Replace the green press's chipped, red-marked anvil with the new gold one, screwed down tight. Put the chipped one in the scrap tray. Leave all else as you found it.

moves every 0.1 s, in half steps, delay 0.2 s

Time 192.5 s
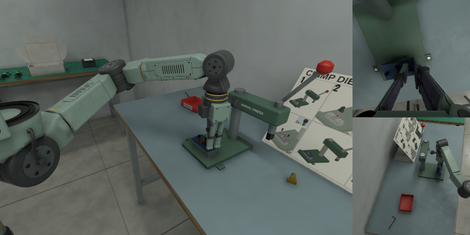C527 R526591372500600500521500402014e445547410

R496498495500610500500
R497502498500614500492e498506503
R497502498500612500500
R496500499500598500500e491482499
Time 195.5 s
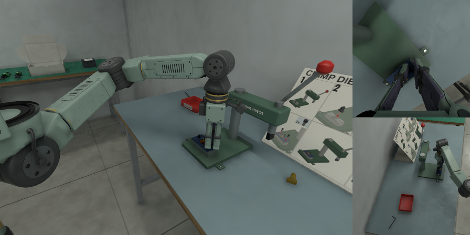C527 R526591372500600500469500405014e445545409

R495502497500612500500
R497498498500598500500
R498498499499518502500
R503498500500436500500
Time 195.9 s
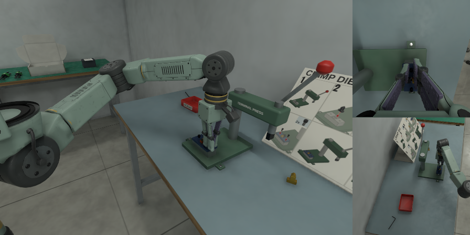C527 R525592371501600500409501459010e445547409

R503498502500394500496
R503498502498386499500
R502498504500386500500
R502498504500390500500
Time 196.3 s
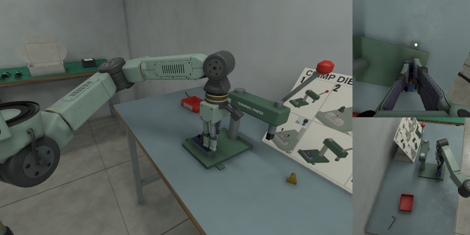C527 R526592371500600500436500423009e445545409

R501498506500390500500
R499498504500386500500
R498498506500388500500e494496501
R497500505500392500500
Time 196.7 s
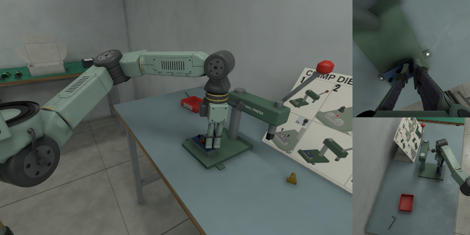C527 R526591373500600500513500401009e443539407

R498502503500434500500
R499500502500476500500
hold
hold
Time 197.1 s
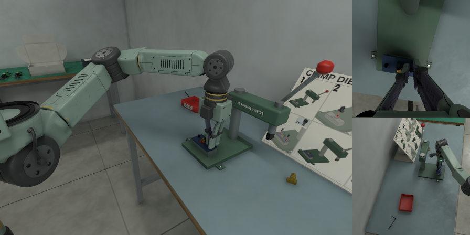C527 R526591373500600500568500426009e442537407

R500498500
R500496500
R500496500
hold
hold
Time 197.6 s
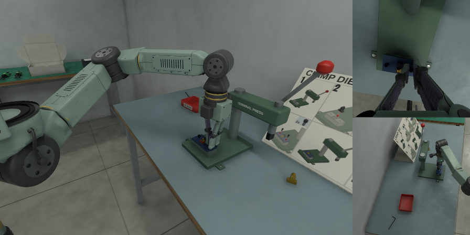C527 R526591373500600500568500426009e442536407

hold
R500502500
R500504500500500500510
R500504500500500500505
hold
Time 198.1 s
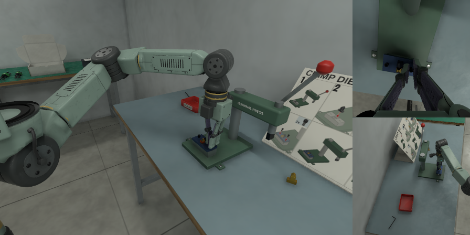C527 R526591373500600500568500426009e442536407

hold
hold
hold
hold
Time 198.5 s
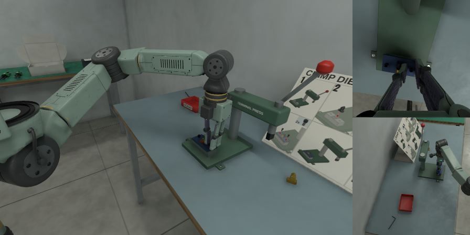C527 R526591373500600500568500426019e442536407

hold
R500498500
R500488500
R500478500
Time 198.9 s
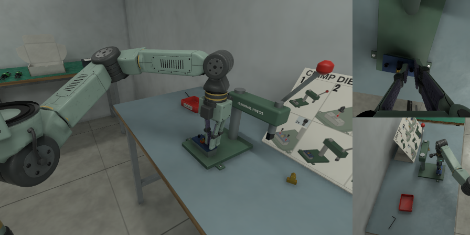C527 R526591373500600500568500426014e442536407

R500476500
R499480502500502500540
R491488509500510500540
R482496519500522500540
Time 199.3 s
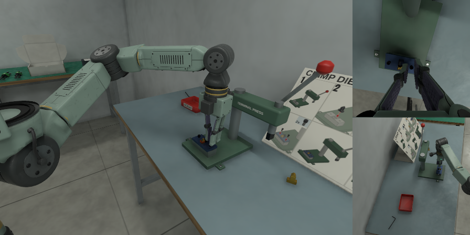C527 R526587374500600500568500426014e442535406

R477502525500528500540
R478504524500526500540
R485502514500516500540
R494500505500506500540
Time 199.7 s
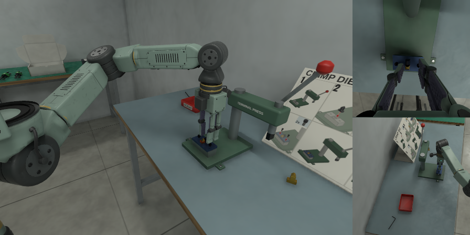C527 R522586378500600500555500417040e438536408

R500500500500500500540
R500500500500500500538
R500500500
hold
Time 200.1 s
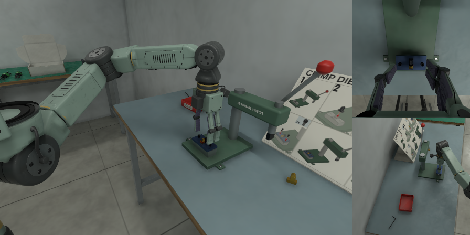C527 R521587379501600500551500414075e436537409

hold
hold
hold
R500518500
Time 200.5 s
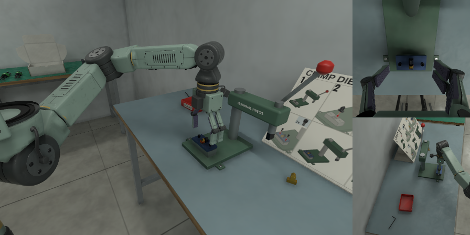C527 R521587379501600500551500414100e436537409

R502534501
R502540501
R500534500
R500520500
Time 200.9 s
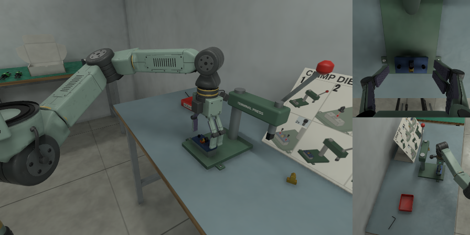C527 R521591379501600500551500414100e436538410

hold
R500500500
R500500500500500500476
hold
hold
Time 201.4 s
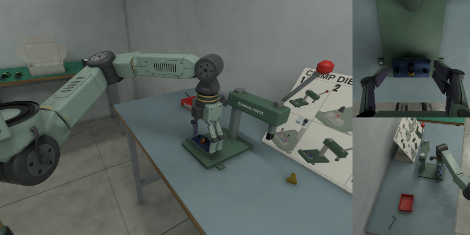C527 R521595379501600500551500414100e436540410

hold
hold
hold
R500498500
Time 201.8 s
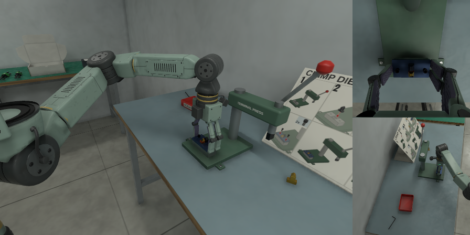C527 R521595379501600500551500414084e436540410

R500492500
R500484500500500500490
R500486500
hold
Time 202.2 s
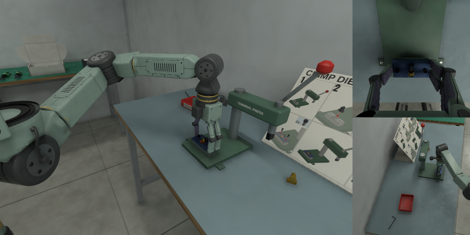C527 R521594379501600500551500414084e436540410

R500498500
hold
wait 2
R500482500
R500466500e502492497
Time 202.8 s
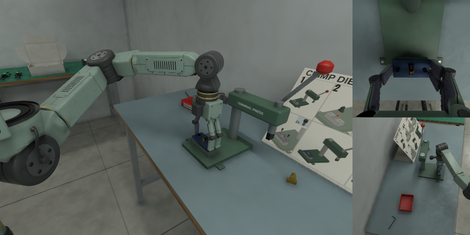C527 R521593379501600500551500414084e436539410

R498458503
R492464511
R480472532
R469484554
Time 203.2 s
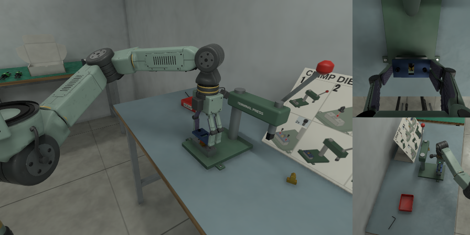C527 R521587379501600500551500414084e436538410

R458494573
R451500583
R449502586
R450504584
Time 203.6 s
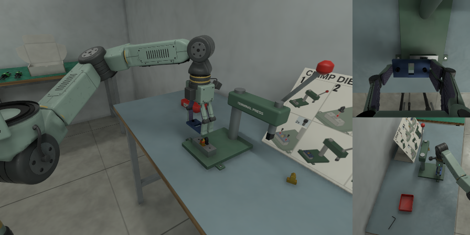C527 R515583390501600500551499414084e428537411

R452516581
R457532570
R472560546
R488578521
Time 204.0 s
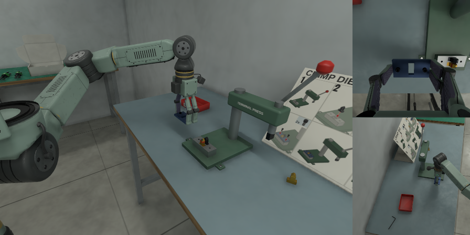C527 R504585408501600500551499414084e414540414

R497572505
R500550500
R500530500
R500520500
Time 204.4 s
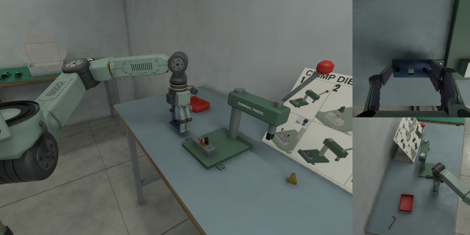C527 R500600414500600500551500414084e409548416

R500510500
R500502500
hold
hold
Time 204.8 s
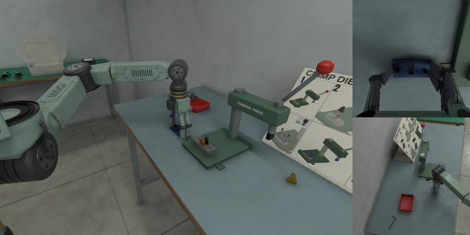C527 R500605414500600500551500414084e409550417

R500500500500500500514
hold
hold
hold
hold
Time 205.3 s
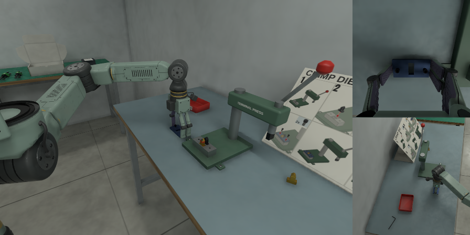C527 R500605414501600500551500414092e409550417

hold
R500486500
R500460500
R504436491501500498500e502476494
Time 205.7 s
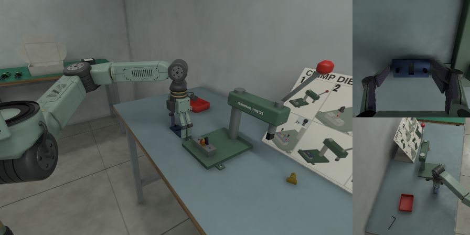C527 R500605414500600500551500414098e409550417

R509424477505500493500
R520430458510500485460
R528454436516500474460
R536470422518500468460
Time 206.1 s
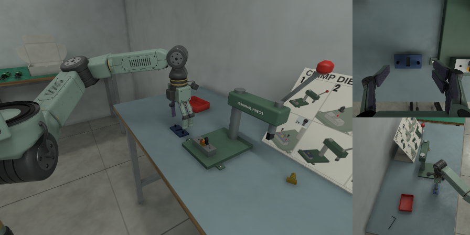C527 R501591411504600502551500414098e410545415

R537478421519500467460
R539478417519500467460
R538478416519500467460e515488496
R536484422518500468462e531514505
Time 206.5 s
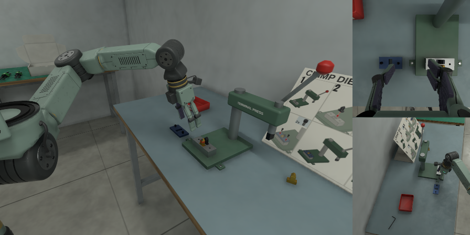C527 R509584395527595517551501414073e408539414

R531496432516500470500e534520507
R524512449512502476500
R514530470
R505532489
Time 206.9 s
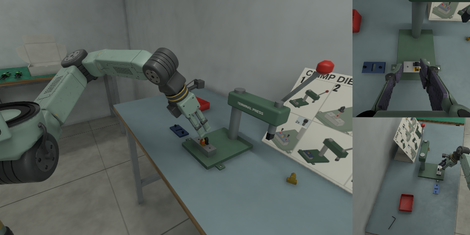C527 R516582379547584529552501414036e413539414

R501520496500500500500
hold
hold
hold
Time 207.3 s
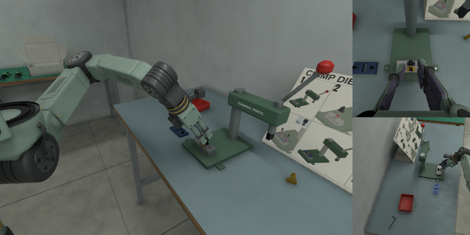C527 R517587376549582530551500414030e416541414

hold
R500510500
R500522500
R500526500
R502522501
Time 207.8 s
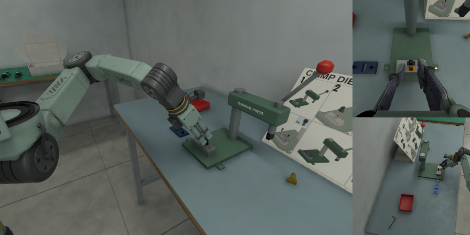C527 R517588376549582530551500414030e416541414

R500514500
hold
hold
R499500502500500500470
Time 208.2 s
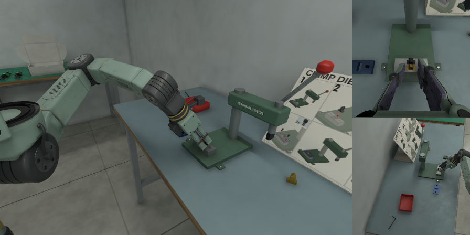C527 R517592376549582530551500414030e416543415

hold
R500500500
hold
hold
hold
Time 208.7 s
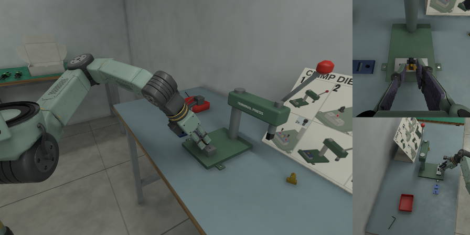C527 R517592377549582530551500414020e416543415

hold
hold
hold
hold
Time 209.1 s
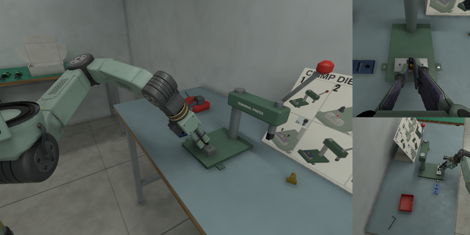C527 R517592377549582530551500414011e416543415

R500480500
R500458500
R500448500
R501448506
R503456524500498500500
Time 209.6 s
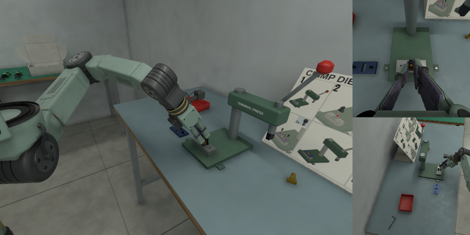C527 R517586377549582530551500414011e416541414

R502466548500494500500
R503482578501490498500
R504494601501488498500
R505500607501488498500
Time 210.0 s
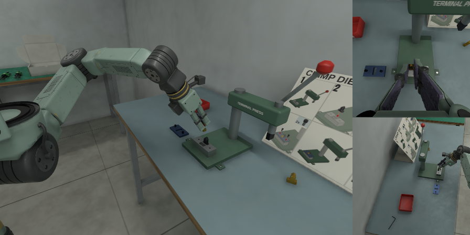C527 R518578384548582531554500416011e413538413

R504500611501488498500
R506498609502488497500
R504500611502486497500
R504500608504486498500
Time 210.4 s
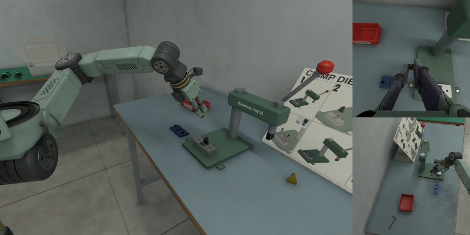C527 R518577407546581535561500421011e407542414

R504498611503488500500
R506498609501488498500
R506500609502486497500
R506500605504488498500
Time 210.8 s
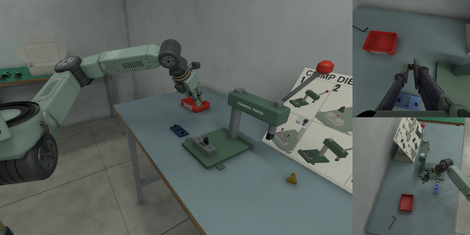C527 R519577431543581540568500427011e405545415

R506498609504488498500
R507498611502488497500
R507500608502488497500
R505512604503486500500
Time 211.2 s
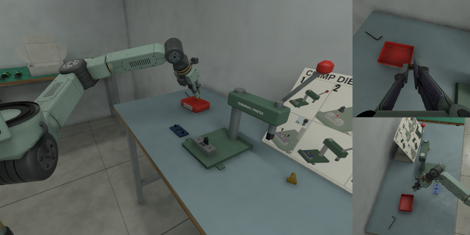C527 R520577455540580545575500433011e407547416

R505526590504488498500
R504538557
R503540527
R502526504
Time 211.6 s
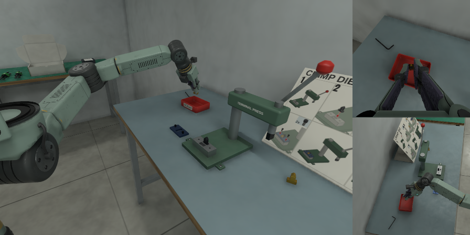C527 R521581476537579549580500440011e414550417

R501510498500500500500
hold
hold
hold
hold
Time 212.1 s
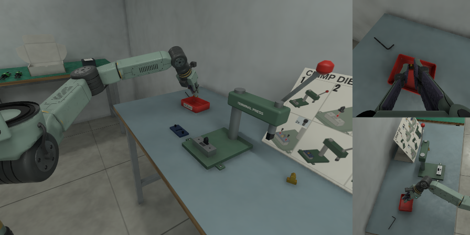C527 R521586477537579549580500440011e414553417

hold
R502498501
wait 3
R500522500
R500544500
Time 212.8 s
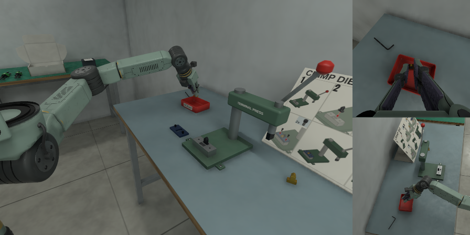C527 R521586477537579549580500440011e415553417

R500552500
R500544500
R498532499
R498522499
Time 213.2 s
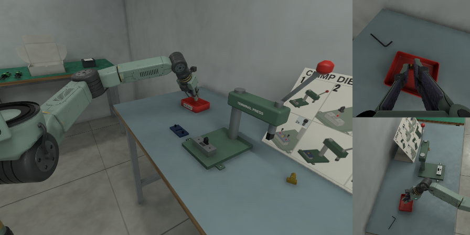C527 R521593477537579549580500440011e414557418

R500512500
hold
hold
hold
